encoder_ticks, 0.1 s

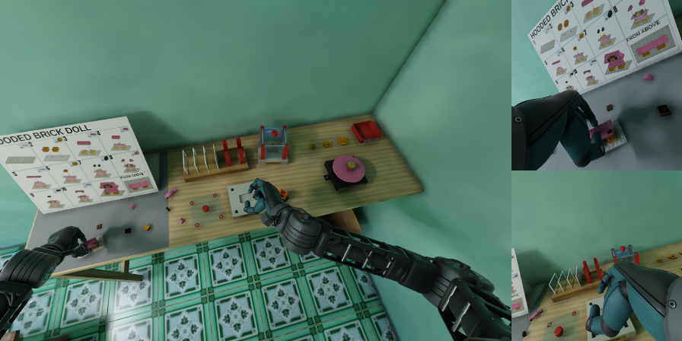R joints 16 40 -51 127 -3 -60 112, 471 -44 920, 31 67 -67, 91 -43 0, 13, tips 18 27 106, 18 67 108, 7 43 74, -10 40 66. L joints -7 67 -15 100 32 -49 53, 481 507 795, -2 2 -100, -93 -38 1, 4, tips 16 -32 107, 18 -58 109, 7 -45 63, -10 -43 56. Torso joints 368. Base. Head -13 60. Camera 225 -15 1516, 49 -11 -87, -23 -97 0
2231,2506,1463,3499,2010,1366,3320,13,18,27,106,18,67,108,7,43,74,-10,40,66,1972,2805,1876,3186,2407,1493,2646,4,16,-32,107,18,-58,109,7,-45,63,-10,-43,56,368,0,0,2048,1900,2731

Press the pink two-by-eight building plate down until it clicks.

2231,2506,1463,3499,2011,1366,3320,13,18,27,106,18,67,108,7,43,74,-10,40,66,1981,2802,1869,3181,2405,1489,2636,0,16,-36,104,19,-52,105,7,-45,63,-10,-44,56,368,0,0,2048,1900,2731
